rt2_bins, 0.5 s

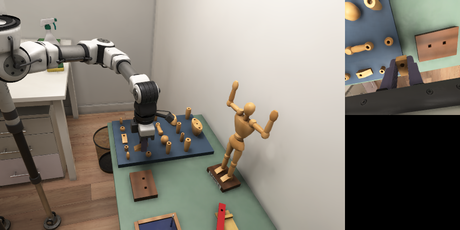R 640 -57 866, 0 0 -100, 16 -99 0, 20. Base. Camera 600 -674 1457, 17 80 -58, 99 -13 11

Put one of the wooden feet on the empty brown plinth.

0 130 73 93 128 128 128 255 128 128 128
